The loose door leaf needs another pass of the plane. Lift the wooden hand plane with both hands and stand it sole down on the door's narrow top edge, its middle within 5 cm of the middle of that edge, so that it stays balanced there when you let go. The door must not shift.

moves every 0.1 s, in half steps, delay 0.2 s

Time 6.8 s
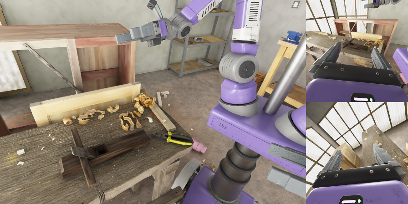C534 R483539388420507440447541575094e588490439 L571576311417509556556522580094e658511303

hold
R498504499499500497500 L496502503501500498500
R492510498498500495500 L491504509502500492500
R484522497497500492500 L484508519501502485500
R477534498497500488500 L476510528501502478500
R471542495497500483500 L468516540503500470500
R468548492496500480500 L463518547503498466500
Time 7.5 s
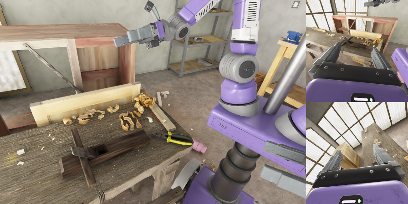C534 R481542388421510440449544574094e585490439 L569577314419515556558517580094e657510304

R471554491497500479500 L461520550502496463500
R474556490499500478500 L459520554500494462500
R477556487502500477500 L458522556499492464500
R481556484504500478500 L458522556499490464500
R485558484506498478500 L459524558496486465500
